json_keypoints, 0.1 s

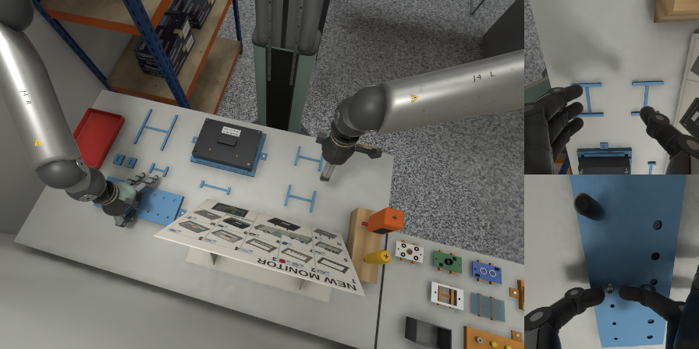R 577 -294 25, 0 1 -100, -100 0 0, 14, tips 0 -17 129, 23 100 131, 0 15 131, -23 103 129. L 330 225 130, -1 0 -100, 99 -11 -1, 69, tips 0 44 145, 23 -43 147, 0 -43 147, -23 -43 147. Base. Camera 642 134 789, -33 -11 -94, -27 96 -2
{"right": {"points": [576.7, -294.6, 145.4, 593.6, -293.7, 25.4, 559.5, -293.7, 25.5], "thumb": [0.0, -16.6, 128.8], "index": [23.0, 100.1, 131.4], "middle": [0.0, 15.2, 131.1], "ring": [-23.0, 102.5, 129.0]}, "left": {"points": [330.9, 224.6, 249.7, 374.1, 220.3, 129.3, 285.8, 229.8, 130.0], "thumb": [0.0, 44.0, 145.1], "index": [23.0, -42.5, 146.9], "middle": [0.0, -42.5, 146.9], "ring": [-23.0, -42.5, 146.9]}, "base": [0.0, 0.0, 0.000]}

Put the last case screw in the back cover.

{"right": {"points": [576.7, -294.5, 145.7, 591.2, -293.7, 25.7, 562.1, -293.6, 25.7], "thumb": [0.0, -13.6, 128.8], "index": [23.0, 103.1, 129.4], "middle": [0.0, 11.2, 130.1], "ring": [-23.0, 102.6, 128.9]}, "left": {"points": [330.9, 224.4, 249.7, 374.3, 220.1, 129.3, 285.6, 229.7, 130.0], "thumb": [0.0, 44.5, 145.1]}}
